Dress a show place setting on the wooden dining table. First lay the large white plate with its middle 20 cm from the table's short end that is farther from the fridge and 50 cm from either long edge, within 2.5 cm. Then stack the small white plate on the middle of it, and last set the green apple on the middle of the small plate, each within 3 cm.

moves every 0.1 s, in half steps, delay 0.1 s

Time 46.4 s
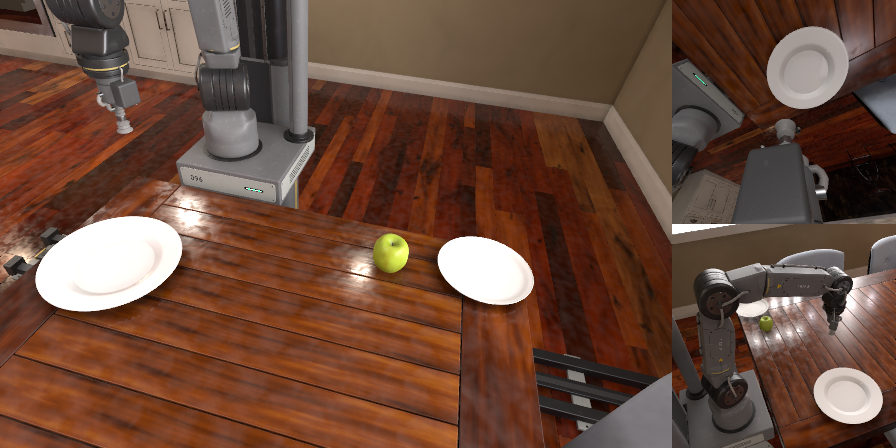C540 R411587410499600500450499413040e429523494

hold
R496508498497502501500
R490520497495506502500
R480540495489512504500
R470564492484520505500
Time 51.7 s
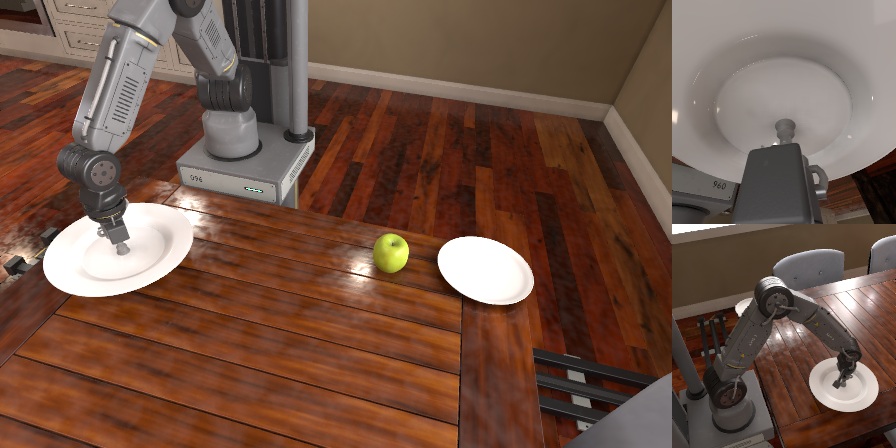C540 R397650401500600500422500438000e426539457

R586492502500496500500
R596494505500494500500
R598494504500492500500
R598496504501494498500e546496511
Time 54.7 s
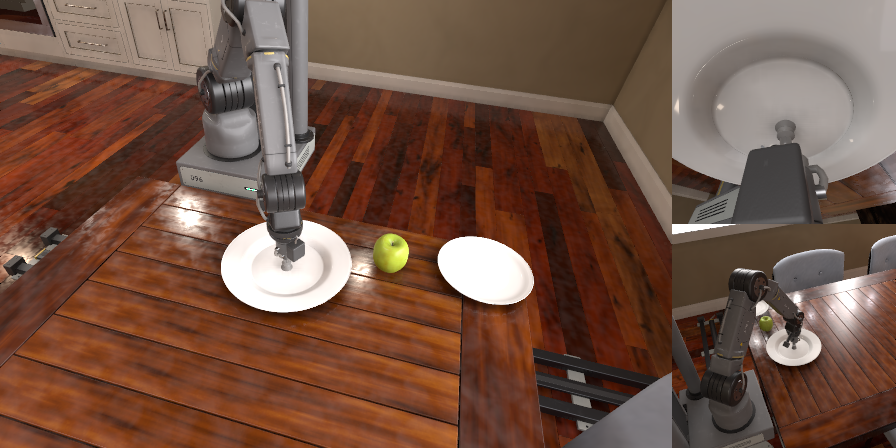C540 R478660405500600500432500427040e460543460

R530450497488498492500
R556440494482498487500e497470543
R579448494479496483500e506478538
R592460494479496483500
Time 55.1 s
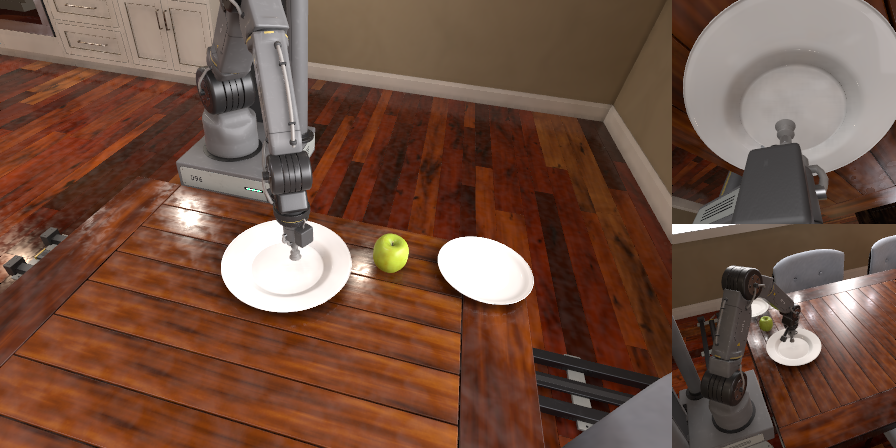C540 R487648404508599489433498426040e460538468

R595466493479496483500
R597466494478496482500
R597468499481496484500
R598472504487496487500
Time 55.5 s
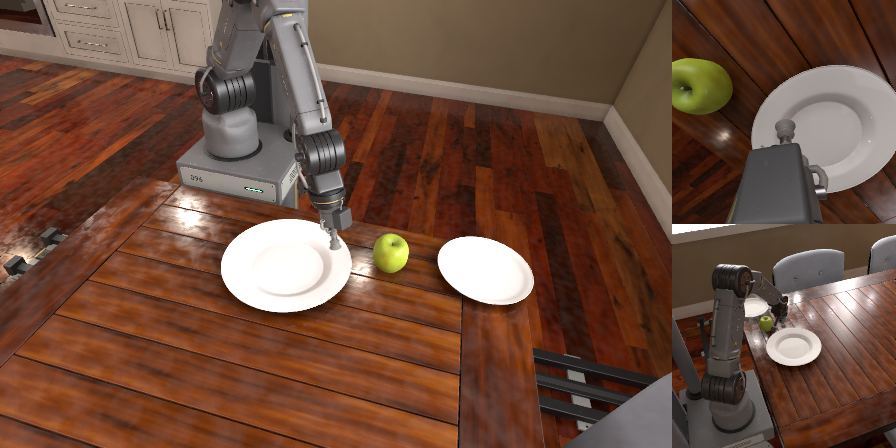C540 R508641403521594474435494424040e464537472

R598476509492496489500
R600478514499496493500
R598482518503496495500
R597484521501496494500
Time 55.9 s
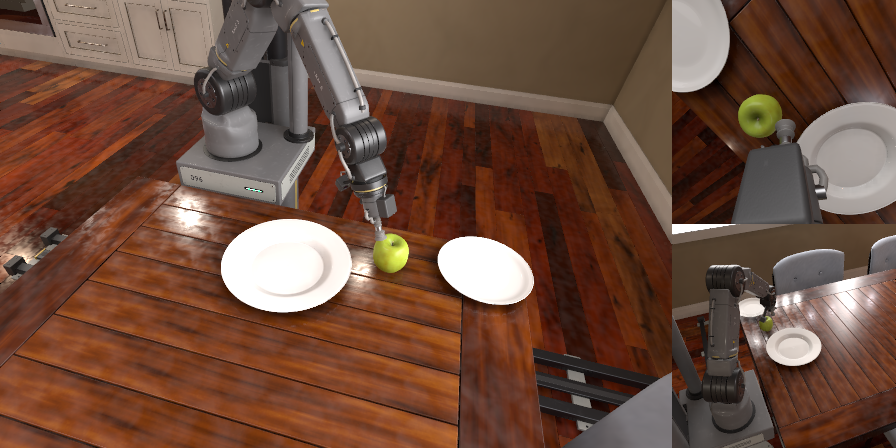C540 R530635405528592471437496423040e472540474

R592488526501496494500
R587492527503496495500
R573494523502496496500
R556496519500496496500
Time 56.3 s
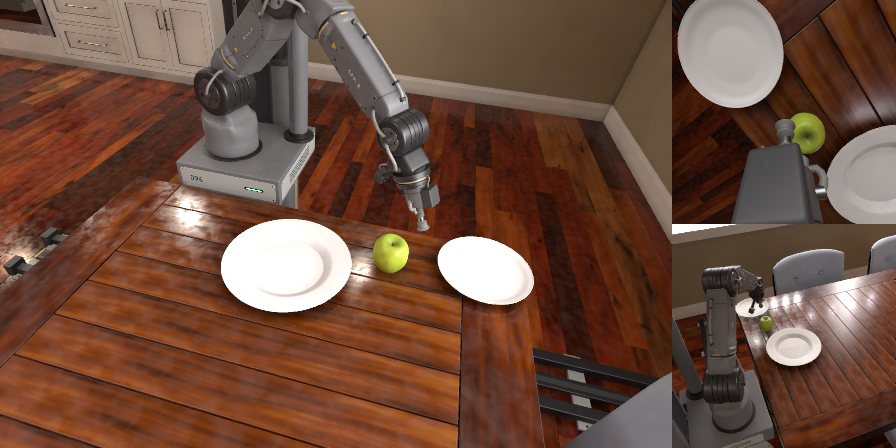C540 R550633411533591474439499421040e479545476

R536498513
R521498508
R509500504
hold
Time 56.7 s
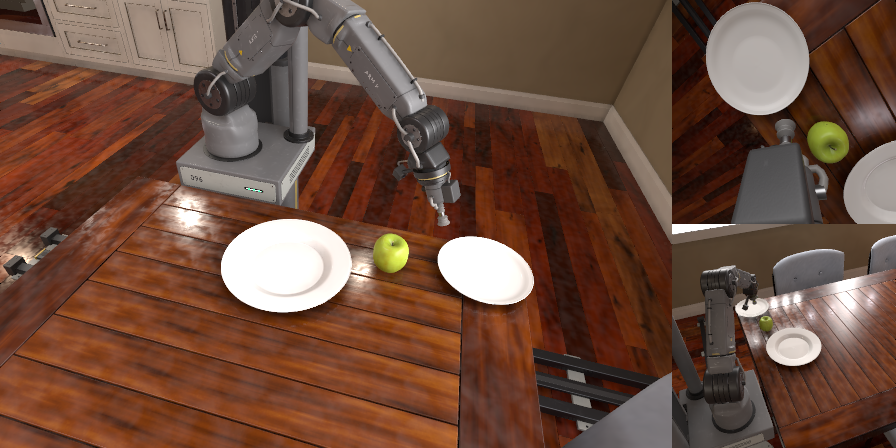C540 R558632413534590474440500420040e482547476

hold
B500502500
B500511500
B500526500
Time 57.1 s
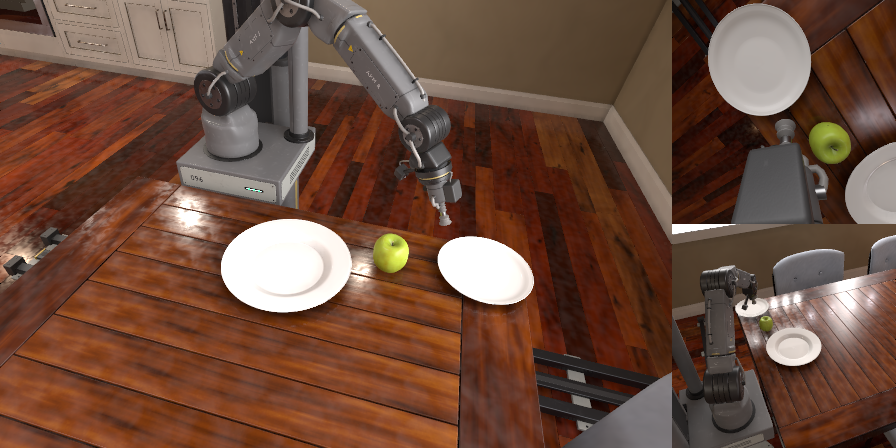C540 R559632413535590474440500420040e483547476

B500539500
B500544500
B500540500
B500529500
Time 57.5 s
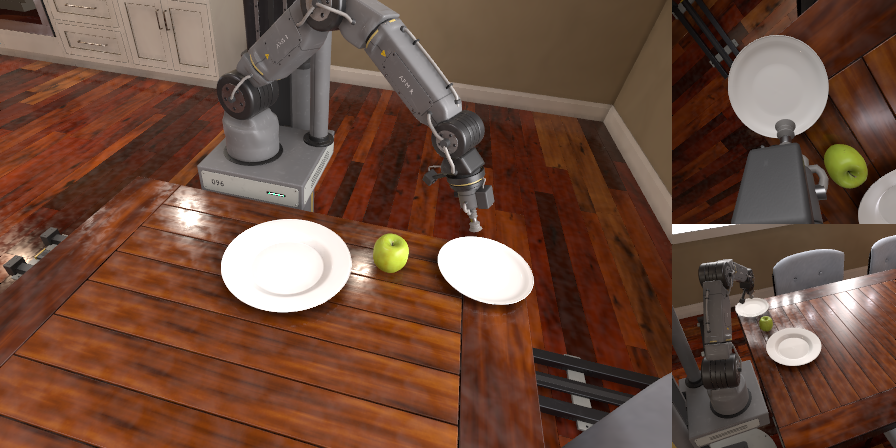C540 R577632408534590474440500420040e501547471

hold
hold
hold
hold
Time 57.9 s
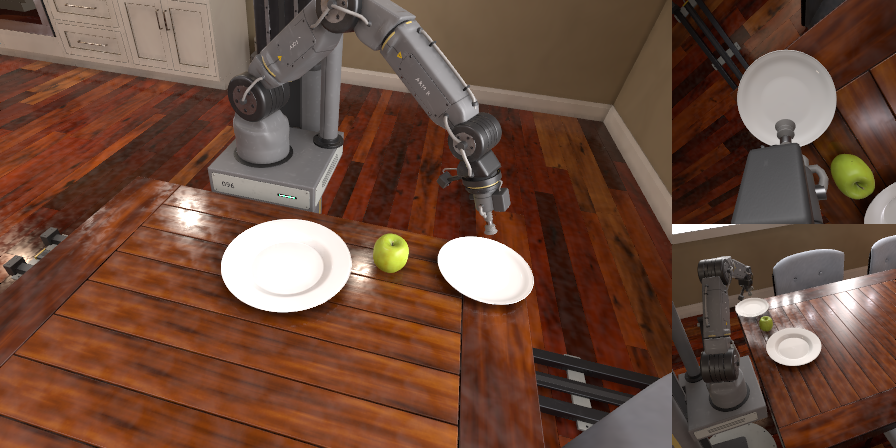C540 R579632408535590474440500420040e504547471

hold
hold
R500518500
R500536500
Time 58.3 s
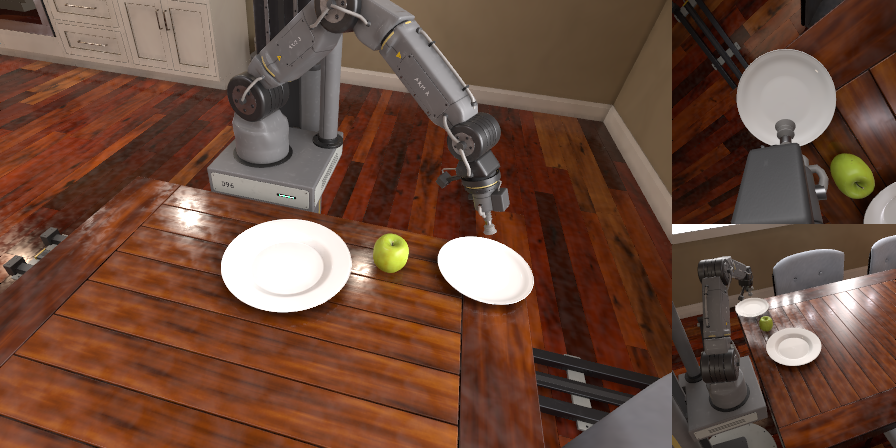C540 R579634408535590474440500420040e504547470

R501548498
R501554498
R500544500
R500528500
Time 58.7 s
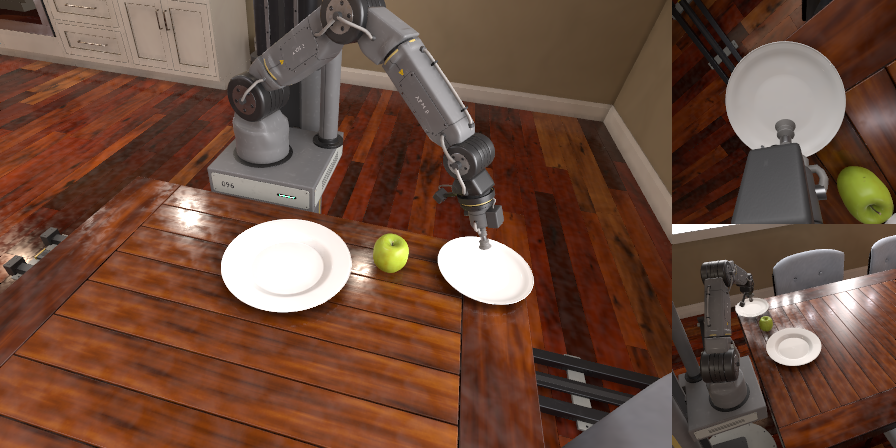C540 R580645408534590474440500420040e507552468

R500512500
hold
hold
R503504499503500504500
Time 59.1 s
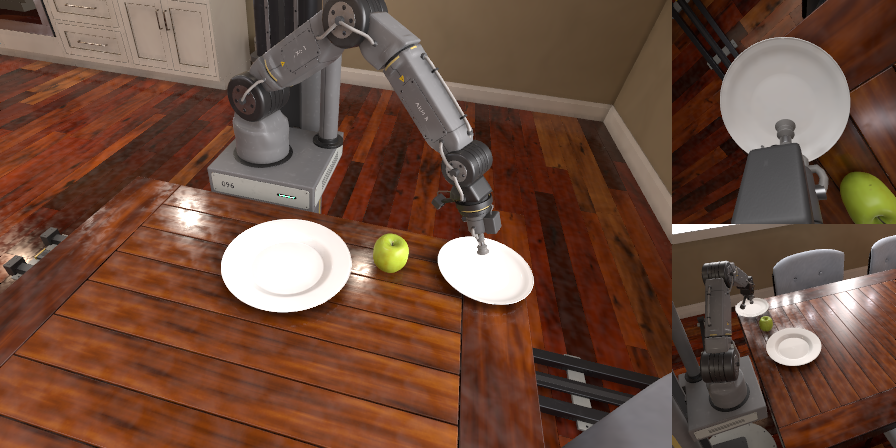C540 R580646408535590474440500420040e507552467

R505512498508500511500
R509520495513500518500
R512526495517500524460
R512532495520500528500
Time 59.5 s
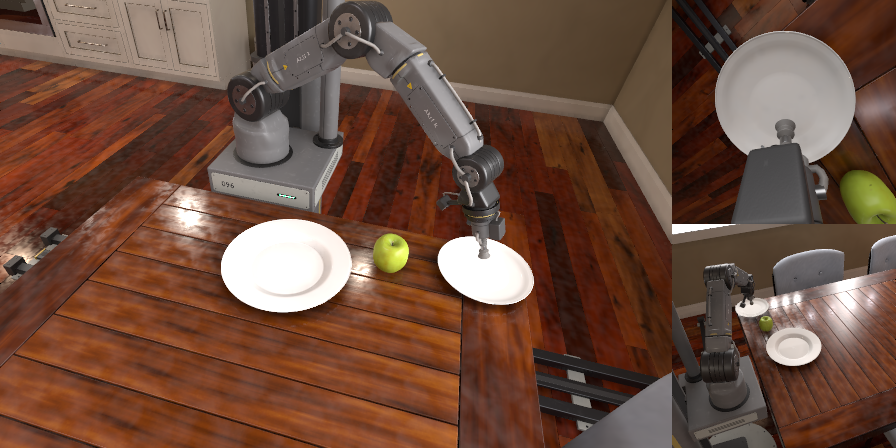C540 R581649407525595481440500420040e510557466

R509532495520500528500
R504530497519500525500
R503526499515500519500
R503524499512500512500
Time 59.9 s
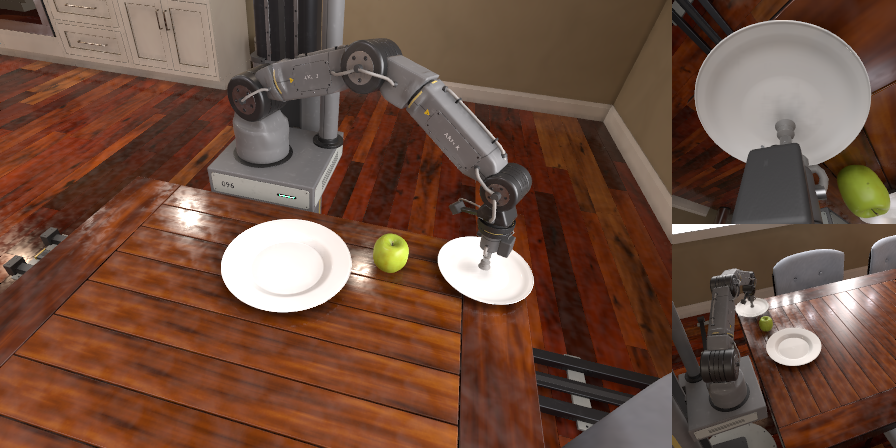C540 R583657406504600497440500420000e518575459

R500522500507500508500
R500520500
R500516500
hold
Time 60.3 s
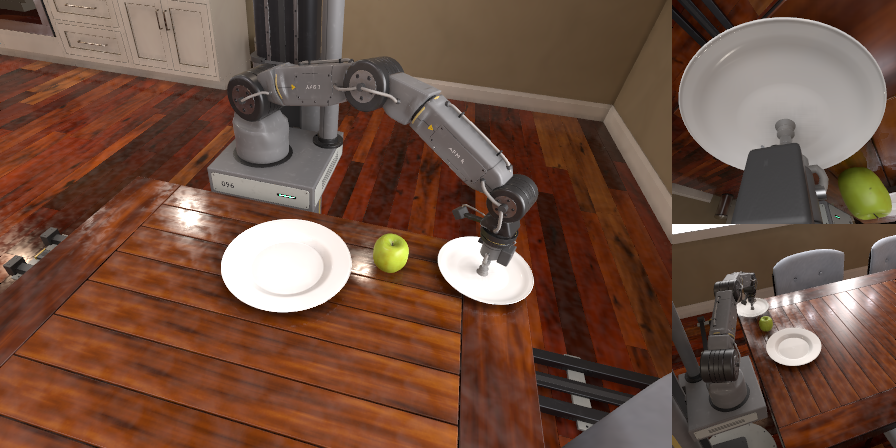C540 R583660406500600500440500420000e519580458

hold
R500500500
R500484500
R500448500
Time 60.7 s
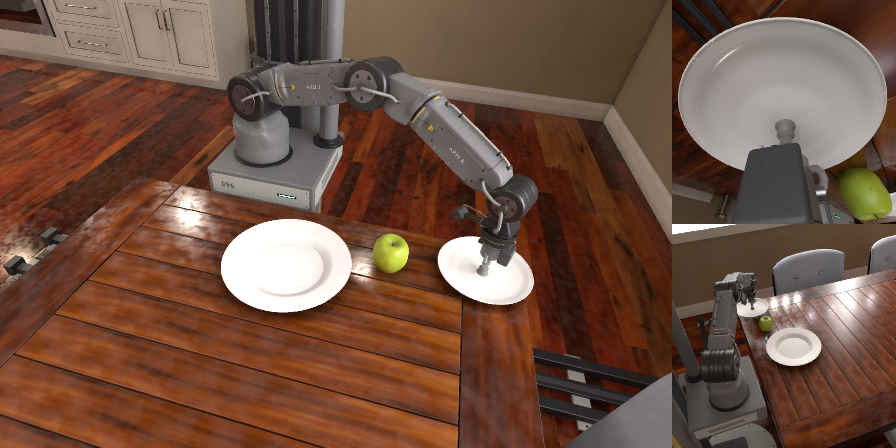C540 R583659406500600500440500420000e519579458

R501416498
R501406498
R500414500
R499436502
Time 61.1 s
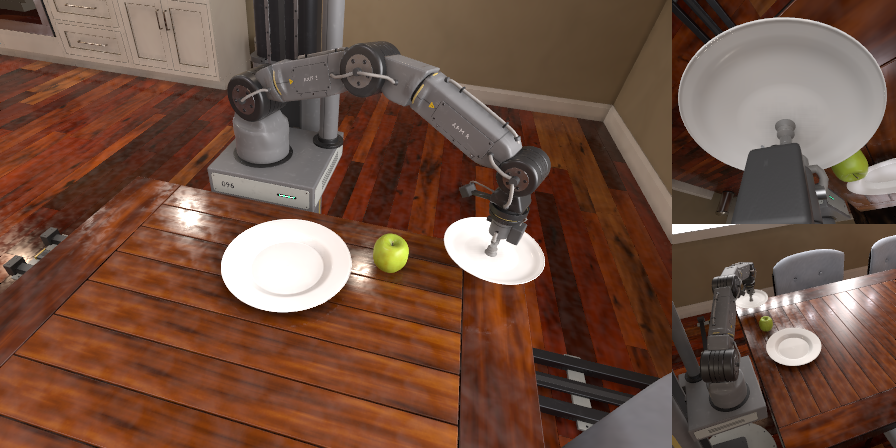C540 R583640406501600500440500420000e516571459

R500462500
R501482498
R500494500
hold
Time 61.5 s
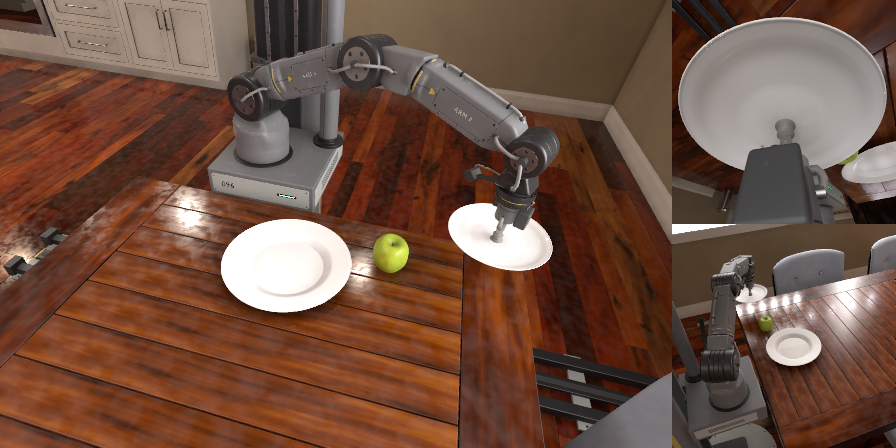C540 R583635406500600500440500420000e515570460

hold
R487498498
R470498497
R446494491500502500500
R423496489499504502500e467442513
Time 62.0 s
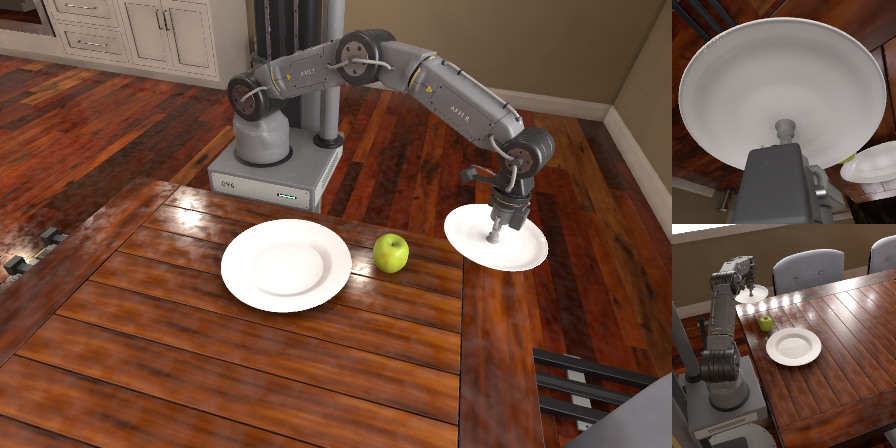C540 R578636405501600500440500420000e512563460

R408494488500504500500e460438514
R401494489500504500500
R396496489
R400496491502504501500
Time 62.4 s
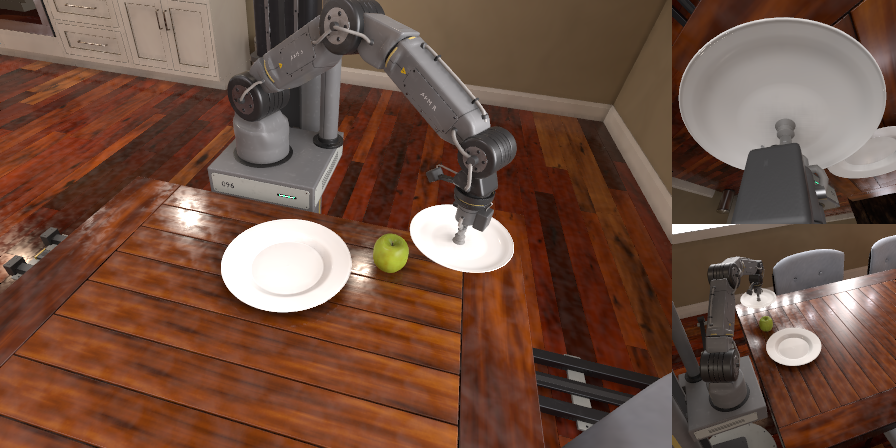C540 R557635403501600499437500422000e502550463

R399496492502506501500
R398496494
R399496497499504502500
R398498499
